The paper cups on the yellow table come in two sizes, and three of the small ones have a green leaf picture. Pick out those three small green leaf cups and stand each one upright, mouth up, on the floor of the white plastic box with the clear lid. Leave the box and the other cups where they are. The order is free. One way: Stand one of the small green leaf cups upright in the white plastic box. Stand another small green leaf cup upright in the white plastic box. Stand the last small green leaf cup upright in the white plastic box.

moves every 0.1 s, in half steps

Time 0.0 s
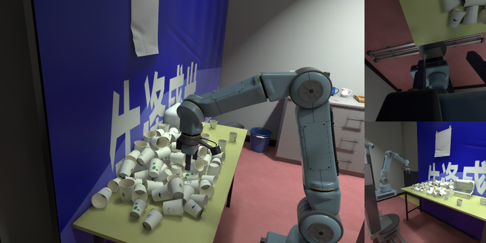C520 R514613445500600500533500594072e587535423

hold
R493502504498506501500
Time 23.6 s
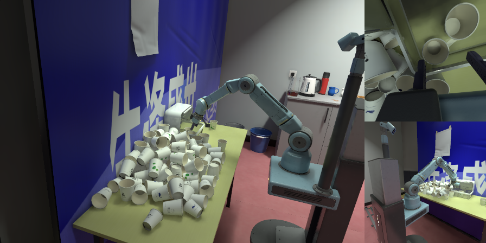C520 R528663664469594515543500590072e599571615

R557478568500496500500
R563496583500494500500
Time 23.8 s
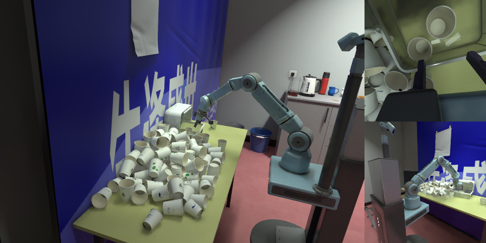C520 R534660671468594514542500591072e604569620

R563500583500494500500
R561502585500496500500
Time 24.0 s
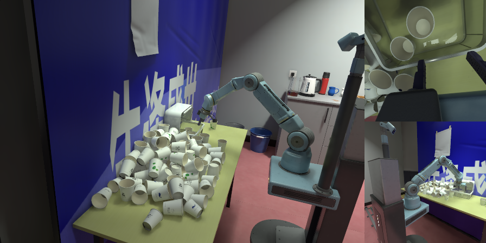C520 R543660682468594514540500592072e609569626

R561502585500496500500
R560500583500496500500
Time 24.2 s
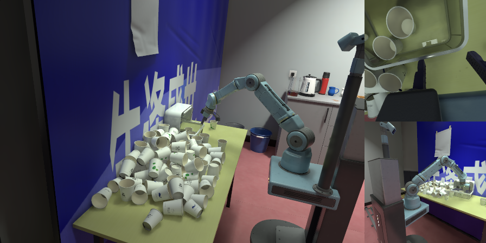C520 R549660692468594513538500592072e613571633

R561500585500496500500e533520548
R563502583500496500500
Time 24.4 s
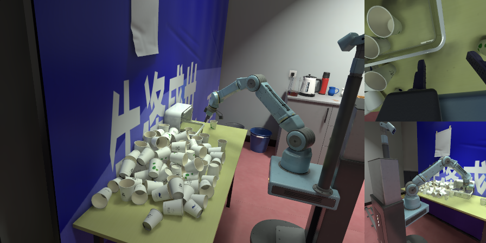C520 R556660701468594513537500593072e617573638

R561502582500496500500
R563500583500496500500
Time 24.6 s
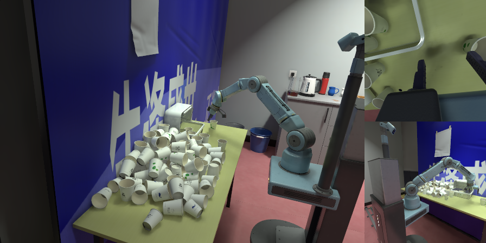C520 R561660708468594512536500593072e621576643

R560502583500496500500
R554502574500496500500
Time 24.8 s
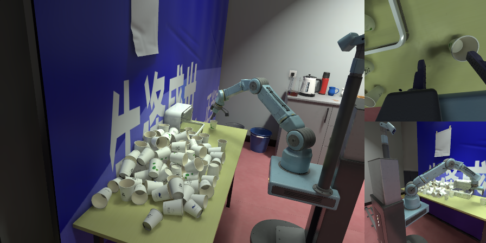C520 R567660717468594512534500594072e625579649

R547500567500496500500
R537500550
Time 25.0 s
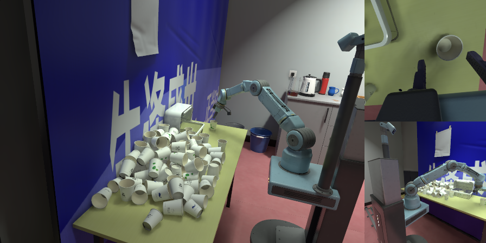C520 R574660726468594511532500595072e628583653

R526502533
R511500517
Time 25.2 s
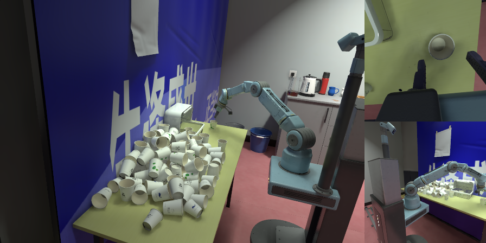C520 R576660729468594511532500595072e629586655

R504500507500500500500
hold
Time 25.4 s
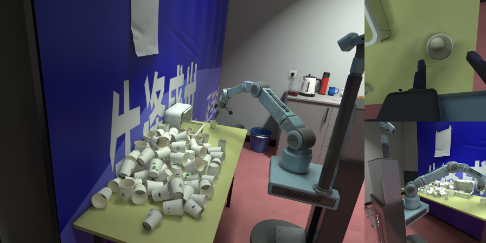C520 R576660729468594511532500595072e629586656

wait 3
R491522501
R484546505
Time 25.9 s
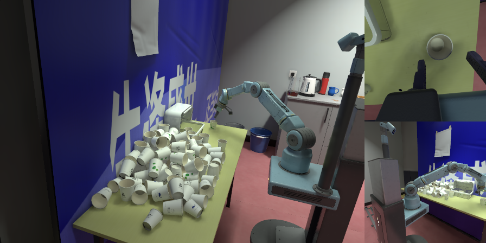C520 R575662729467594511532500595072e629587656

R483558506
R485552507
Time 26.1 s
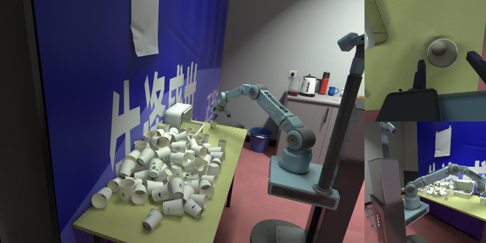C520 R573668730468594511532500595072e627592658

R487542506
R490530506
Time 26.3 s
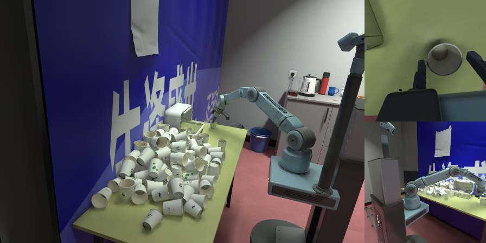C520 R572673731468594511532500595072e626596659

R495512503
hold
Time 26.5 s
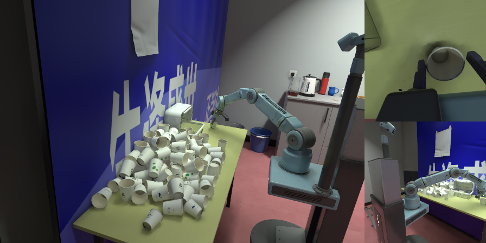C520 R571675731468594511532500595072e625598659

hold
hold
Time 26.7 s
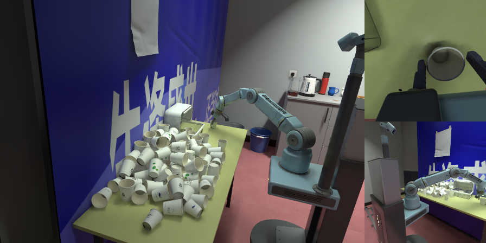C520 R571675731468594511532500595072e625598659

R500500500500500500487
hold
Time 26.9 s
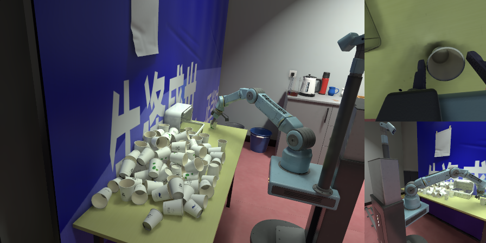C520 R571675731468594511532500595072e625598659

hold
hold
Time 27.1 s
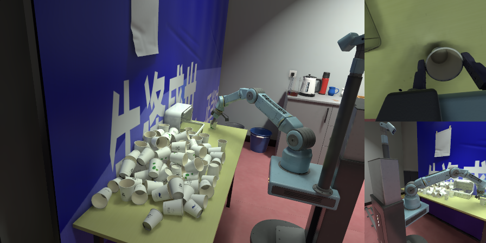C520 R571675731468594511532500595061e625598659

hold
hold
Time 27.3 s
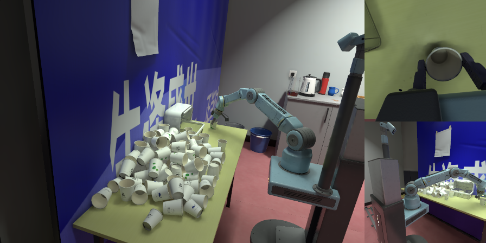C520 R571675731468594511532500595060e625598659

R500476500
R499448498
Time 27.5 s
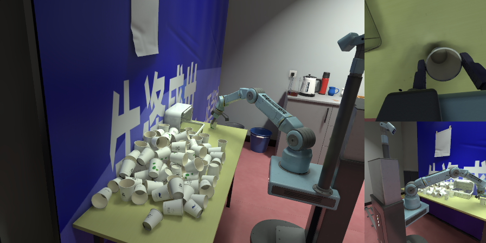C520 R571673731468594511532500595060e626597659

R490420488500498500500
R478412476500496500500
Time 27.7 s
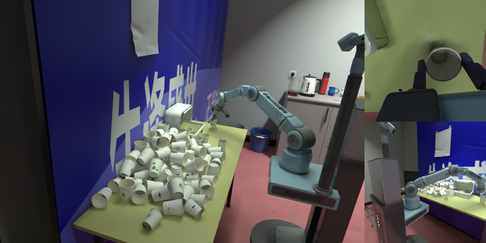C520 R570665730467594511532500595059e626592657

R467422464500494500500
R463442457500494500500
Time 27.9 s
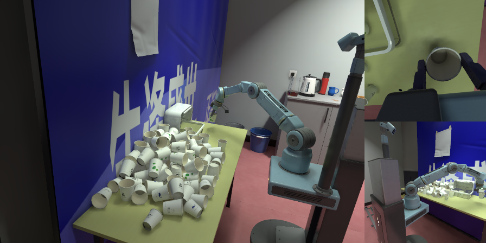C520 R567656726467594510530500596059e625587654

R465464460
R475480471500496500500
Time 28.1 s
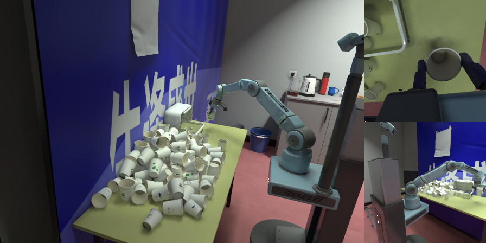C520 R563651721467594510528500596059e623583651

R489492486
R497498495
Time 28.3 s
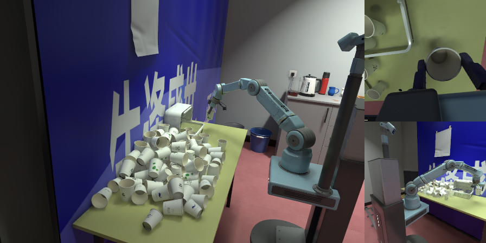C520 R562650719467594509527500596059e623582649

hold
hold
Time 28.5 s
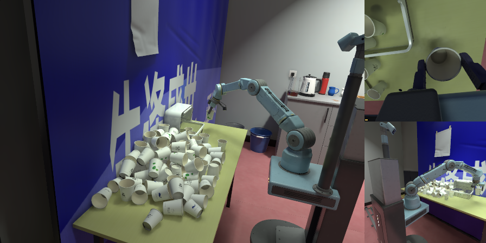C520 R562650719467594509527500596059e623582649

R483500480500498500500
R462498455500494500500
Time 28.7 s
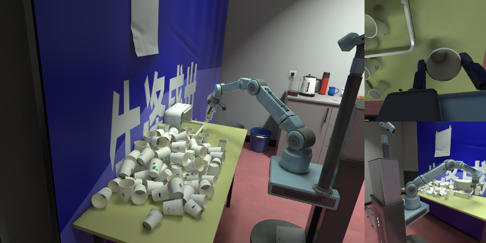C520 R561650718467594509526500596059e622581649

R443496432500492500500
R432496423500490500500
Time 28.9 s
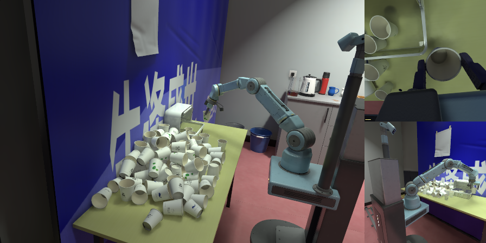C520 R553650709466594508523500597059e619579645

R427498416500490500500
R429504417500490500500
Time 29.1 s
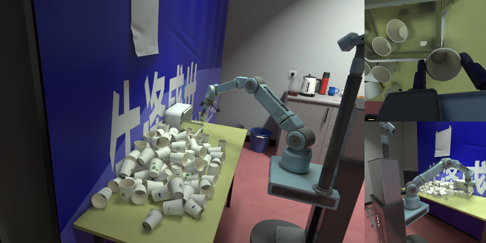C520 R545650699466594507519500598059e616577641

R438528433500492500500
R450556456500494500500
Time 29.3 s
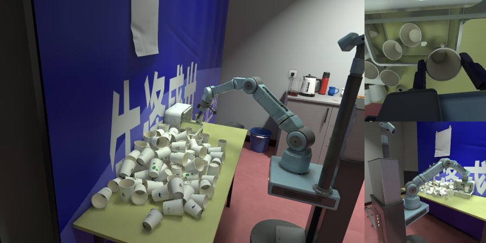C520 R539654693466594506516500599059e612577637

R472576478
R488578493500498500500
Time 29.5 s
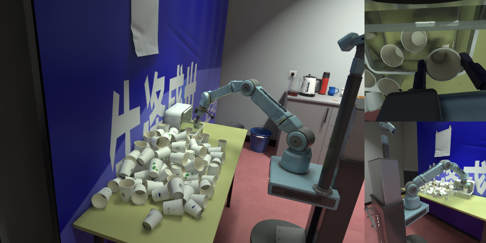C520 R536662691466594505515500599059e609581638

R497570499
R498556501
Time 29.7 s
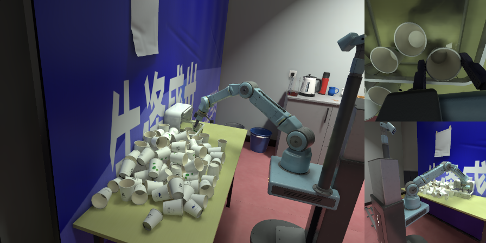C520 R536669691466594505515500599059e607585639

R501538502
R501524502
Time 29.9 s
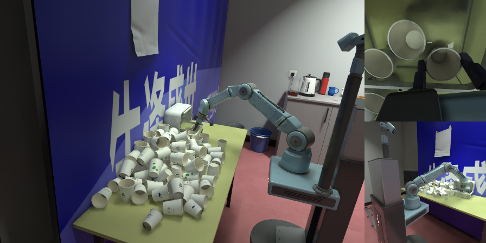C520 R536673691466594505515500599059e607587640

R502512499
hold
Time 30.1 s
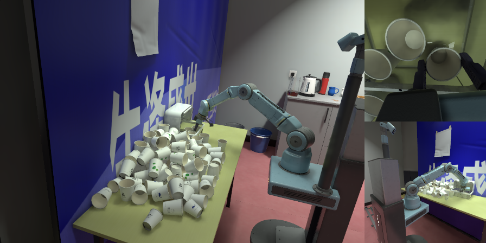C520 R536674691466594505515500599059e607588641

R500500500
hold
R500500500500500500513
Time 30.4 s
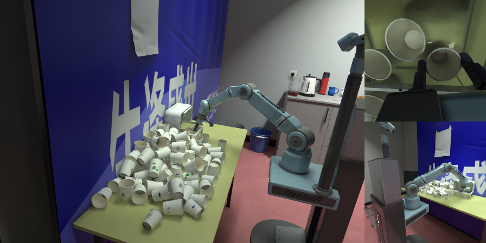C520 R536674691466594505515500599059e607588641

hold
hold
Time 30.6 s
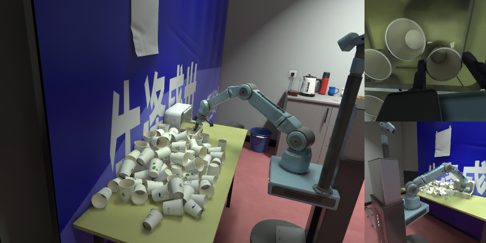C520 R536674691466594505515500599070e607588641

hold
R500496500
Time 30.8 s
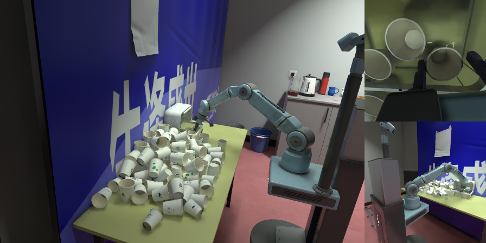C520 R536674691466594505515500599072e607588641

R502482496
R506464491
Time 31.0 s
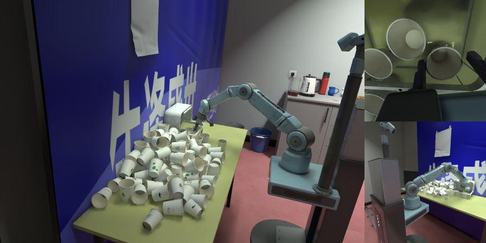C520 R536673691466594505515500599072e607586640

R519440488
R532422487
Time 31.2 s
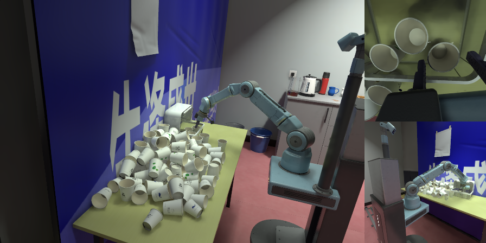C520 R538667689466594505515500599072e609582639

R551418484
R565430480
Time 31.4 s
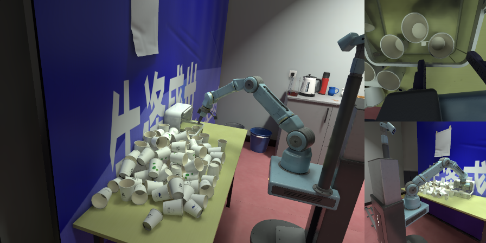C520 R543657688466594505515500599072e614573636

R567442479
R561452480
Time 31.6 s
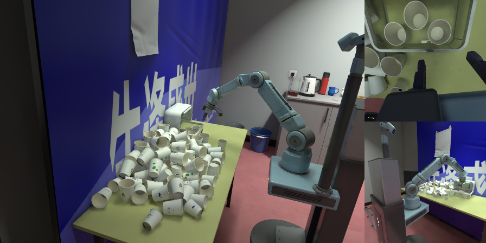C520 R550651686466594506515500599072e620566633

R547464484
R532476491
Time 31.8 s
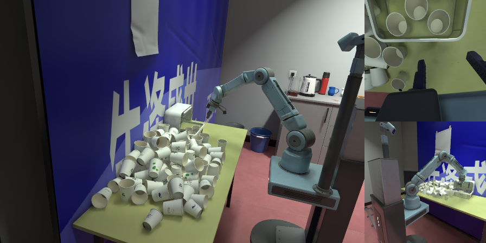C520 R556647684466594506515500599072e625561631

R516490495
hold
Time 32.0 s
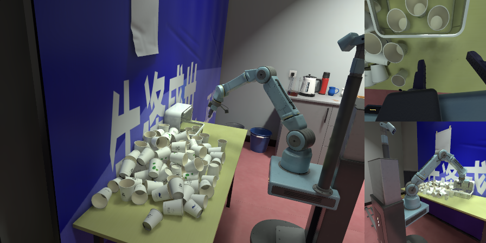C520 R558645683466594505515500599072e626559630

R500500500
hold
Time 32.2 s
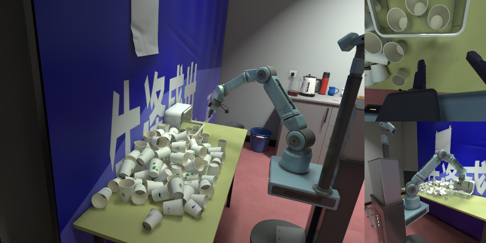C520 R558645683466594505515500599072e626559630

hold
hold
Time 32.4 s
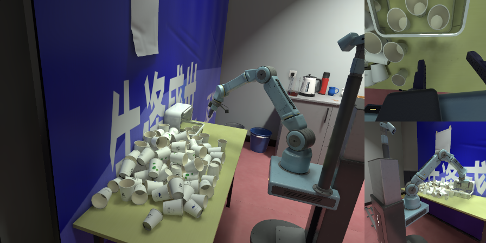C520 R558645683466594505515500599072e626559630

hold
hold
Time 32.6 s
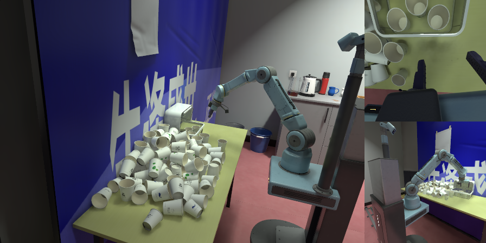C520 R558645683466594505515500599072e626559630

hold
hold
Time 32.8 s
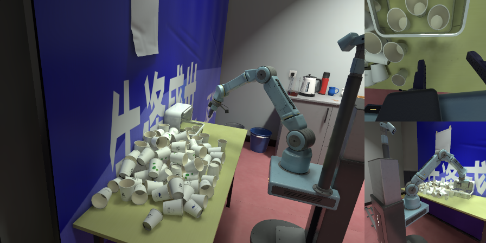C520 R558645683466594505515500599072e626559630

done
